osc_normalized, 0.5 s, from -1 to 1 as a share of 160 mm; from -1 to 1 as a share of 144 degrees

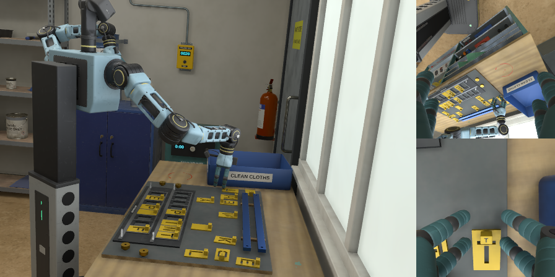R 397 -469 47, -6 9 -99, 83 55 0, 34, tips 19 -25 131, 19 25 131, -19 25 131, -19 -26 131. L 301 140 445, -1 -34 -94, 100 0 -1, 112, tips 19 66 131, 19 -66 131, -19 -66 131, -19 66 131. Base. Camera -993 -1516 652, 75 61 -23, 64 -76 7

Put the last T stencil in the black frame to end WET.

[0.000, 0.000, -0.038, -0.001, -0.002, 0.000, 0.47, 0.000, 0.012, 0.002, 0.000, -0.008, 0.002, 0.000, -0.002, 0.000, 0.000, 0.013, 0.002, 0.000, 0.000, 0.000, 0.000, 0.000, 0.000, -1.00, 0.000, 0.000, 0.000, 0.000, 0.000, 0.000, 0.000, 0.000, 0.000, 0.000, 0.000, 0.000, 0.000, 0.000, 0.000]
